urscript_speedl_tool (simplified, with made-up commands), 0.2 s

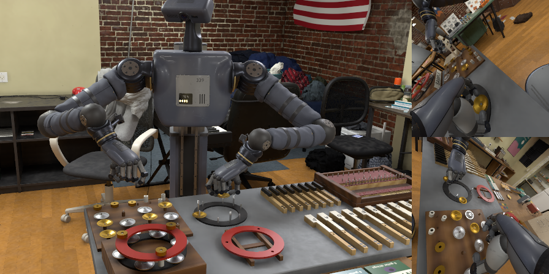R -214 473 1153, 0 100 0, 91 0 -42, 34, tips 15 13 110, 15 80 110, 6 43 74, -10 40 66, -21 39 59. L 72 556 1272, -2 100 1, 97 1 25, 22, tips 17 -22 106, 17 -72 108, 6 -45 65, -10 -42 58, -21 -41 53. Base. Camera 584, 1 27 96, 100 -3 0

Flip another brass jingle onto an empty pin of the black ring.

right: speedl(in_tool([0.000, 0.000, 0.000, 0.00, 0.00, 0.00]), a=5)
right: rq_move(165)
right: set_thumb([0.000, 0.000, 0.000])
right: set_index([0.000, 0.000, 0.000])
right: set_middle([0.000, 0.000, 0.000])
right: set_ring([0.000, 0.000, 0.000])
right: set_little([0.000, 0.000, 0.000])
left: speedl(in_tool([-0.001, -0.003, 0.029, 0.04, 0.07, 0.00]), a=5)
left: rq_move(237)
left: set_thumb([0.000, 0.000, 0.000])
left: set_index([0.000, 0.000, 0.000])
left: set_middle([0.000, 0.000, 0.000])
left: set_ring([0.000, 0.000, 0.000])
left: set_little([0.000, 0.000, 0.000])
set_base([0.000, 0.000, 0.00])
